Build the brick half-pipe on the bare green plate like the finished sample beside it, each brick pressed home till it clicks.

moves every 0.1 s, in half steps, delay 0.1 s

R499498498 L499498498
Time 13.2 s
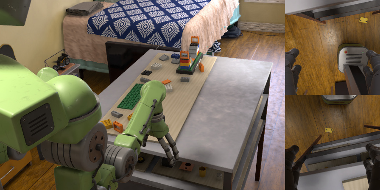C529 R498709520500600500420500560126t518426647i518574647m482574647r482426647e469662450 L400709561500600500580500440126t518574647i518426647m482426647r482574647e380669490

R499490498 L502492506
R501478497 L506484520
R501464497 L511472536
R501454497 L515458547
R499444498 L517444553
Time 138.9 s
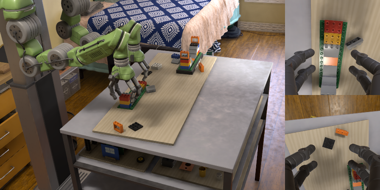C529 R468685588500600500413500549065t519459647i518541647m482540646r482459646e401647618 L477704673500600501598500478070t518543647i518457647m482457647r482543647e418669714

L508500490500428500500t500500499i500500499m500501500r500499500
L511500488499414498500t500491498i500513498m500513498r500487498e509490492
L511500488499406498500t500499500i500502500m500501500r500499500e512498490
L512500490500402500500t500492500i500511499m500511499r500489499e517500489
L514500491500402500500t500503501i500496501m500495501r500505501e517498489
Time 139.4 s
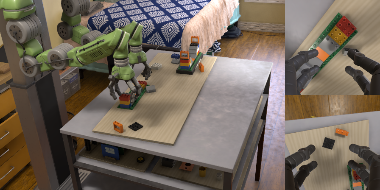C529 R468685588500600500413500549065t519459647i518541647m482540646r482459646e401647618 L481704670500600500587500550054t518536646i518466646m482466646r482534646e421666712

L515502493500402500500e515498490
L515502493499402498500e515496490
L516500495499402498500i500497500e514498491
L514500496500402500500r500501500e516498492
L515502498500400500500e516498492
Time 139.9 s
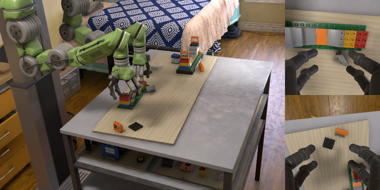C529 R468685588500600500413500549065t519459647i518541647m482540646r482459646e401647618 L485705668500600500514500599060t518538647i518462647m482462647r482538647e425665710

L516500499500400500500e515494493
L514500500499402498500e515496493
L515500502499402498500e513496494
L517502504500402500500e516496495
Re502502499 L517500504500402500500e512492497
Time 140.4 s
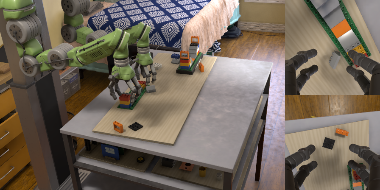C529 R468685588500600500413500549065t519459647i518541647m482540646r482459646e401647618 L490706668500600500430500571060t518538647i518462647m482462647r482538647e428664709

L516500506499402498500e514498496
L516500506499402498500
L514502508500412500500e511494498
L513500506500428500500e512498497
L508510505500450500500
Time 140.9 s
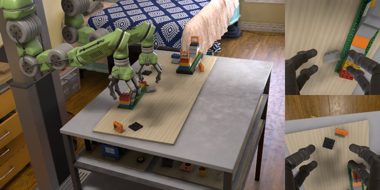C529 R468685588500600500413500549065t519459647i518541647m482540646r482459646e401647618 L494706669499600500400499494060t518538647i518462647m482462647r482538647e431663708

L505516504501468497500
L501512502501486497500
L498504501500496500500
L497498502
hold
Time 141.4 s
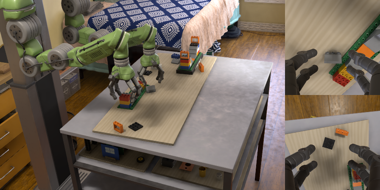C529 R468685588500600500413500549065t519459647i518541647m482540646r482459646e401647618 L496709669500600500404500474060t518538647i518462647m482462647r482538647e431663708

L498500501
L498508501
L498518501
L497530502
L498536501
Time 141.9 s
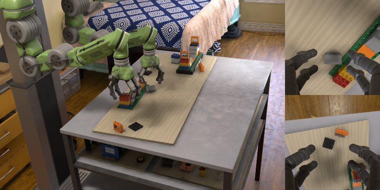C529 R468685588500600500413500549065t519459647i518541647m482540646r482459646e401647618 L496712669500600500404500474060t518538647i518462647m482462647r482538647e431665709

L498538501
L498536501
L498526501
L498516501
hold
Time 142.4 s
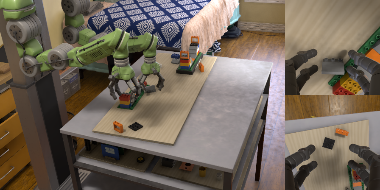C529 R468685588500600500413500549065t519459647i518541647m482540646r482459646e401647618 L496721669500600500404499474060t518538647i518462647m482462647r482538647e430670709

hold
hold
Lt500494500i500506500m500506500r500494500
L496500500t500489500i500511500m500511500r500489500
Lt500488500i500512500m500512500r500488500
Lt500488500i500512500m500513500r500487500
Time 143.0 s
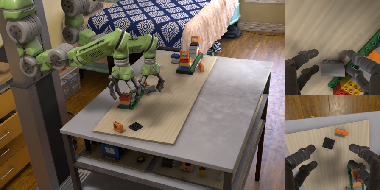C529 R468685588500600500413500549065t519459647i518541647m482540646r482459646e401647618 L495721669500600500404500474047t518531647i518468647m482468647r482532647e430670709

Lt500496498i500506498m500507498r500493498
Lt500488495i500519493m500523492r500477492
Lt500478489i500533483m500540481r500460481
Lt500471485i500540476m500550472r500451472
Lt500480489i500528483m500549472r500451472
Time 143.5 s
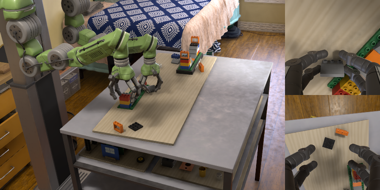C529 R468685588500600500413500549065t519459647i518541647m482540646r482459646e401647618 L495721669500600500404500474000t518509640i518496637m482471646r482528646e430670709

L498492501t500490495i500514494m500546476r500454476
L498482501499502498500t500496498i500505499m500538483r500462483
L499472503491502496500t500503501i500496502m500530489r500471489
L499464503478502495500t500509503i500488505m500520494r500481494
L505464492466508491500t500515505i500479507m500510498r500491498
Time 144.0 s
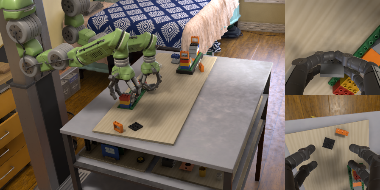C529 R468685588500600500413500549065t519459647i518541647m482540646r482459646e401647618 L496717669501600495403500475000t518511640i518497638m482471646r482528646e428669711

Re502498499 L510470482459514491500t500514505i500480507m500507499r500493499e489522524
L515480474454518491500t500496499i500504498m500525492r500475492
L518486472450520492500t500478490i500529485m500542480r500458481
L520492471445522492500t500471484i500538476m500550471r500450472
L519494474442522494500t500481489i500526483m500549472
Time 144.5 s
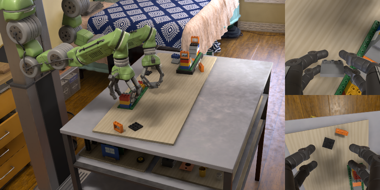C529 R468685588500600500413500549065t519459647i518541647m482540646r482459646e401647618 L499711662505589455401500489000t518509640i518497637m482472646r482529646e426675717

L520492476441522497500t500492496i500511495m500544478r500456478
L520494476441522500500t500499500i500502500m500535485r500464485
L519506478442520501500t500505502i500494504m500526491r500473491
L518520484443516503500t500512504i500485506m500517495r500483495
L512532493448508504500t500517505i500477508m500506499r500493499
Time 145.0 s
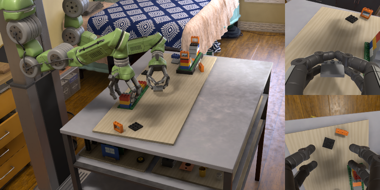C529 R468685589500600500413500549065t519459647i518541647m482540646r482459646e401647618 L505710654492554416400500509000t518511640i518496638m482472646r482529646e434680720

L504540502453502504500t500507503i500490504m500516496r500484496
L498538508459500502500t500487495i500516492m500535486r500465486
L496532509466500502500t500471485i500538476m500550472r500450472
L496520505478500502500t500475487i500533479
L498512501t500489494i500515491m500547474r500452474
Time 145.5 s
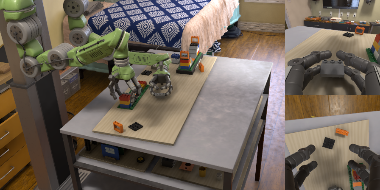C529 R468685589500600500413500549065t519459647i518541647m482540646r482459646e401647618 L506719655488518402401500512000t518508639i518498636m482472646r482529646e440685722

L497504499t500496499i500506499m500540482r500460482
Lt500503501i500497502m500531488r500469488
Lt500509503i500489505m500522493r500478493
Lt500514504i500481507m500512497r500488497
Lt500513505i500482507m500510498r500489498
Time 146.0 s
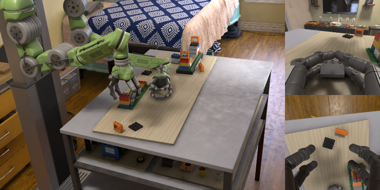C529 R468685588500600500413500549065t519459647i518541647m482540646r482459646e401647618 L506720655488517402401500512005t518514641i518493639m482471646r482529646e440685722

Lt500506503i500491504m500513497r500486497
Lt500507502i500491502m500505499r500494499
Lt500514502i500483502m500494500r500506500
Lt500518502i500479502m500489501r500511501
Lm500488500r500512500
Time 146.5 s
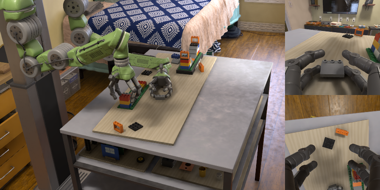C529 R468685589500600500413500549065t519459647i518541647m482540646r482459646e401647618 L506720655488517402401500512045t518532646i518471646m482468646r482532646e440685722

Lm500492500r500508500
Lt500501500i500498500
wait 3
Lr500499500
hold
L497496499502500499500
L499486498506498498500
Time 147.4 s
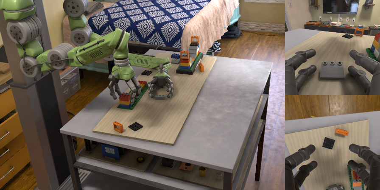C529 R468685589500600500413500549065t519459647i518541647m482540646r482459646e401647618 L506720655488517402401500512066t518541647i518459647m482459646r482541647e440685722

L498476497515500498500
L495466496529500498500
L495458492544500496500
L495458489558500494500
L496462486565502494500
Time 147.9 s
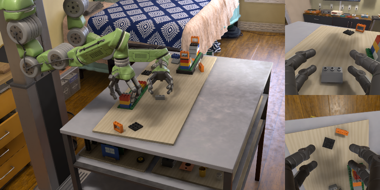C529 R468685589500600500413500549065t519459647i518541647m482540646r482459646e401647618 L506713653490542410401500511066t518541647i518459647m482459646r482541647e435680720

L498468485571502493500
L499474484575500491500
L499480484575500491500
L496488486573500492500
L496498486571500493500
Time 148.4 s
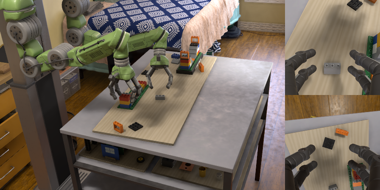C529 R468685588500600500413500549065t519459647i518541647m482540646r482459646e401647618 L506707651495589455401500512066t518541647i518459647m482459646r482541647e440667708

L495504489562500494500
L497504492551500494500
L498502497536500494500
L497500499518500498500
L497500502504500500500
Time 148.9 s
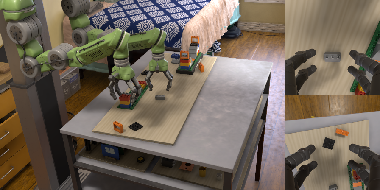C529 R468686588500600500413500549065t519459647i518541647m482540646r482459646e401647618 L505709649500600499401500512066t518541647i518459647m482459646r482541647e444659695

hold
hold
L499506513t500503500i500497500m500498500r500503500
L500514526
L500520538m500498500
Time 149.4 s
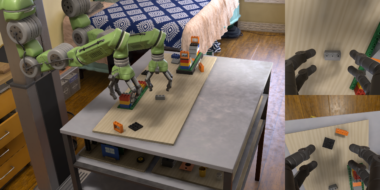C529 R468685588500600500413500549065t519459647i518541647m482540646r482459646e401647618 L505710651500600500401500512068t518542647i518458647m482458646r482542647e443661697

L502524541
L501526532
L499522517
L497512507
L498502501
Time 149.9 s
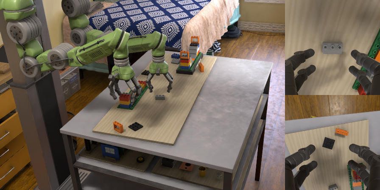C529 R468685589500600500413500549065t519459647i518541647m482540646r482459646e401647618 L506716659500600500401500512071t518544647i518457647m482457646r482543647e442665700

hold
hold
L498518501t500497500i500503500m500503500r500497500
L498534501t500492500i500508500m500509500r500492500
L497532502t500488500i500512500m500512500r500488500
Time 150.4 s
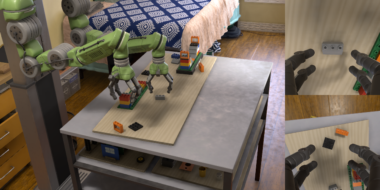C529 R468685588500600500413500549065t519459647i518541647m482540646r482459646e401647618 L506719658500600500401500512069t518542647i518457647m482458646r482542647e442666700

L498518501t500488500i500512500m500512500r500488500
Lt500488500i500512500m500512500r500488500
Lt500488500i500512500m500512500r500488500
Lt500493498i500511497m500509498r500490498
Lt500480492i500531488m500526489r500474489
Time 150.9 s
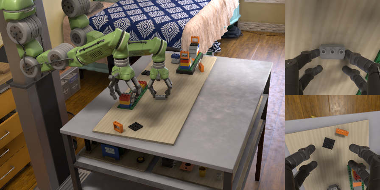C529 R468685588500600500413500549065t519459647i518541647m482540646r482459646e401647618 L506722658500600500401500512043t518528648i518469648m482475647r482525647e441668700

Lt500467484i500548474m500539477r500461477
Lt500464482i500550472m500537477r500463477
Lt500460481i500553470m500526485r500474485
Lm500524486r500476486
hold
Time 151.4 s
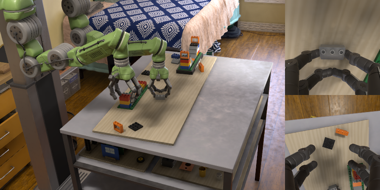C529 R468685588500600500413500549065t519459647i518541647m482540646r482459646e401647618 L506722658500600500401500512040t518527646i518471646m482495639r482505639e441668700

Lm500525484r500475484
L498494501
L497478502500506500500
L493464504500518500500
L484468508500542500500
L477480512500564500500
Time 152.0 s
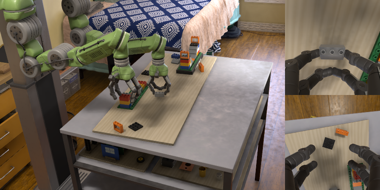C529 R468685588500600500413500549065t519459647i518541647m482540646r482459646e401647618 L505717659500600500404500527040t518527646i518471646m482495639r482505639e440666701

L474488514500580500500
L472490515500588500500
L470490516501592502500
Re503498498 L469490515501594502500e485520510
L469490515500594500500
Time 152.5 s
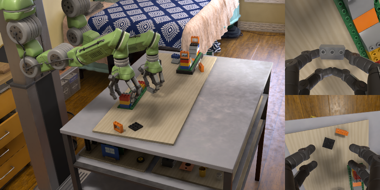C529 R468685588500600500413500549065t519459647i518541647m482540646r482459646e401647618 L498714663500600500453500588040t518527646i518471646m482495639r482505639e435670704

L470490516500594500500e481506512
L470488516501594502500e481492512
L468488518501594502500
L468490518500594500500
L469492515500594500500
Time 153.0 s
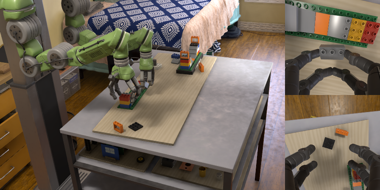C529 R468685588500600500413500549065t519459647i518541647m482540646r482459646e401647618 L490711667500600499537500593040t518527646i518471646m482495639r482505639e428672708

L469494515501594502500
L470494516501592502500
L470494516500592500500
L470496516500594500500
L470496516502594499500
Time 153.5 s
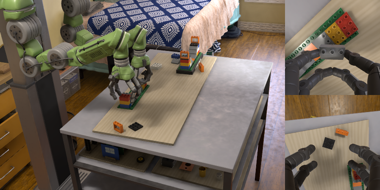C529 R468685588500600500413500549065t519459647i518541647m482540646r482459646e401647618 L482710671500600500595500532040t518527646i518471646m482495639r482505639e423675712

L471496514500590500500
L475496513501578502500
L479500511501562502500
L485508507500540500500
L493514504500520500500
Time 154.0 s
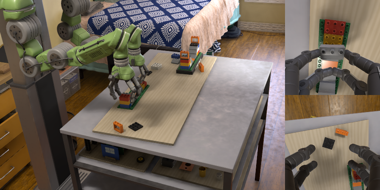C529 R468685588500600500413500549065t519459647i518541647m482540646r482459646e401647618 L477710674500600500595500469040t518527646i518471646m482495639r482505639e417676715

L497510502500508500500
hold
hold
hold
L499506503
L501512502
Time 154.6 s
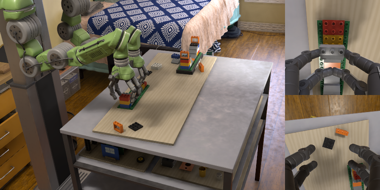C529 R468685588500600500413500549065t519459647i518541647m482540646r482459646e401647618 L476712674500600500594500466040t518527646i518471646m482495639r482505639e417677715

L499514503e502506499
L498512501e498502501
L498508501e498500501
L498506501e500500500
Le502498499
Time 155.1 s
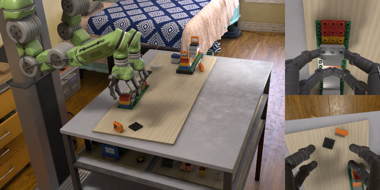C529 R468685588500600500413500549065t519459647i518541647m482540646r482459646e401646618 L477715675500600500594500466040t518527646i518471646m482495639r482505639e417678716

L499500498
L500500500
L499500503
L499504503
L497506502
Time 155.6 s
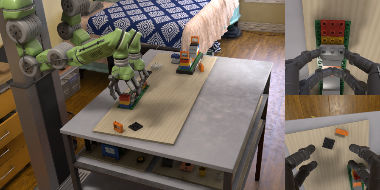C529 R468685588500600500413500549065t519459647i518541647m482540646r482459646e401646618 L477716674500600500594500466040t518527646i518470646m482495639r482505639e417678716

L497510502
L497514502
L495516503499500503500
L495518503
L495522503500500504500
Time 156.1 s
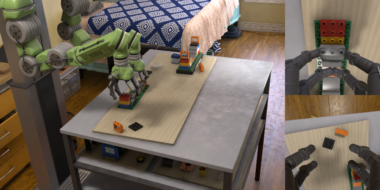C529 R468685588500600500413500549065t519459647i518541647m482540646r482459646e401646618 L477717674500600500594500466040t518527646i518471646m482495639r482505639e417679716

L493524504
L493524504498500504500
hold
hold
L495516503t500470488i500543481m500519489r500480489
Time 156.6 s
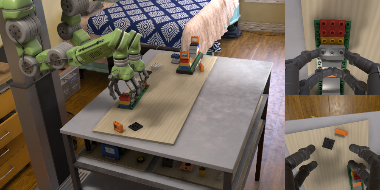C529 R468685588500600500413500549065t519459647i518541647m482540646r482459646e401646618 L477717674500600500594500466040t518527646i518470646m482495639r482505639e417679716

L495510503499500503500t500489497i500516497m500507497r500493497
L497504502500500500500t500501500i500500501m500500501r500501500
Re500502500 L497500502t500501500i500499500m500499500e495492503
Lt500502500i500499500m500499499r500501499
L499496503t500502500i500499500m500498500r500501500
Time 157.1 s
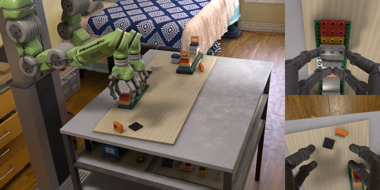C529 R469685588500600500413500549065t519459647i518541647m482540646r482459646e401647618 L477717674500600501594500466046t518529646i518468647m482493640r482507640e416677716

L503480505t500505500i500496500m500492502r500508502
L509462511499502498500t500511500i500489500m500476505r500523505
L527460528500504500500t500516501i500482500m500469506r500531506
L543468546500508500500t500511500i500488499m500473504r500527504
L558480565500510500500t500504500i500496500m500483502r500517502
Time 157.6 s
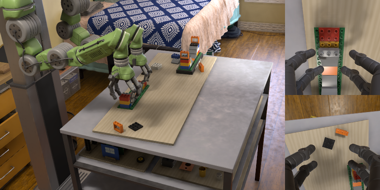C529 R468685588500600500413500549065t519459647i518541647m482540646r482459646e401647618 L483709680500600500593500463075t518544647i518453647m482466646r482535646e420673716

L560490580500510500500i500503500m500491501r500508501
L555496591500510500500r500504500
L544498593502512499500
L531498587501510497500
L519498575501508497500r500501500
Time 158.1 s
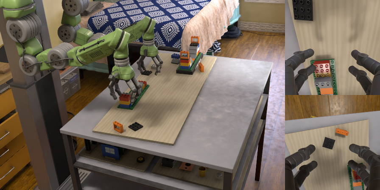C529 R469685589500600500413500549065t519459647i518541647m482540646r482459646e401647618 L496708702499600500589500454072t518544646i518456647m482457647r482543646e426673720

L512496556502506499500
L506498536502504499500
L502498518
hold
hold
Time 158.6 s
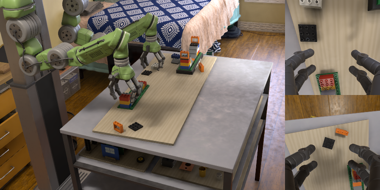C529 R468685589500600500413500549065t519459647i518541647m482540646r482459646e401647618 L499708711500600500587500451072t518544646i518456647m482457647r482543646e427673722

hold
hold
B499501500
B495508500
B487521500
B480534499
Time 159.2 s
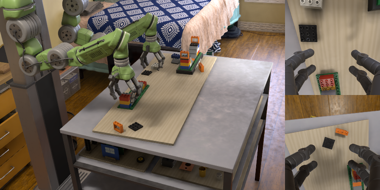C529 R468686590500600501413500549065t519459647i518541647m482540646r482459646e400647623 L498708712500600501587500451072t518544646i518456647m482457647r482543646e427673726

B476540499
B476539500
B481530501
B490516500
hold
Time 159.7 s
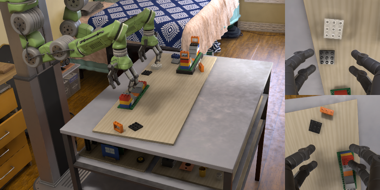C529 R465684616500600499413501549065t519459647i518541647m482540646r482459646e398647642 L496708738500600499587499451072t518544646i518456647m482457647r482543646e425673746

hold
hold
hold
hold
hold
